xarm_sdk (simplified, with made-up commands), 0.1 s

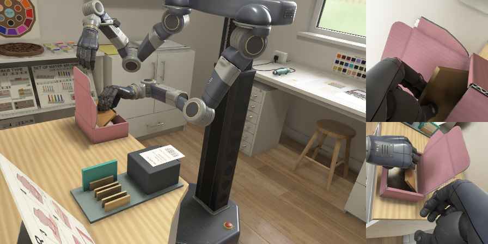R 440 -286 1013, 6 -3 -100, 48 87 0, 21, tips 15 29 124, 21 65 125, 4 65 125, -12 65 122, -27 68 109. L 482 -92 902, 73 38 -56, -66 19 -73, 3, tips 16 -36 124, 21 -55 126, 5 -53 125, -13 -49 122, -27 -50 109. Base. Camera 933 900 1389, -59 -68 -43, -78 61 10
right.set_servo_cartesian([440.4, -285.8, 1013.2, 179.7, 3.9, 151.0])
right.set_gripper_position(184)
right.move_thumb(15.0, 29.0, 124.4)
right.move_index(20.6, 64.5, 125.0)
right.move_middle(4.0, 64.8, 125.2)
right.move_ring(-12.1, 65.0, 121.8)
right.move_little(-27.2, 68.0, 108.7)
left.set_servo_cartesian([482.3, -92.4, 901.6, -127.5, 23.1, -79.2])
left.set_gripper_position(25)
left.move_thumb(15.6, -36.1, 124.2)
left.move_index(21.2, -54.6, 125.9)
left.move_middle(4.7, -53.4, 125.1)
left.move_ring(-13.4, -49.0, 121.6)
left.move_little(-27.1, -50.5, 109.5)
base.move(0.0, 0.0, 0.0)

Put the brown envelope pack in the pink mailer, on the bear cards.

right.set_servo_cartesian([440.6, -285.9, 1013.1, 179.8, 4.0, 151.0])
right.set_gripper_position(180)
right.move_thumb(15.2, 29.2, 124.6)
right.move_middle(4.0, 64.8, 125.3)
right.move_ring(-12.1, 64.9, 121.8)
right.move_little(-27.2, 67.8, 108.7)
left.set_servo_cartesian([483.5, -92.3, 902.1, -128.9, 23.5, -79.7])
left.set_gripper_position(0)
left.move_thumb(15.1, -43.6, 122.2)
left.move_index(20.6, -50.1, 124.4)
left.move_middle(4.7, -52.0, 124.6)
left.move_ring(-12.8, -47.0, 121.1)
left.move_little(-27.0, -50.5, 109.5)
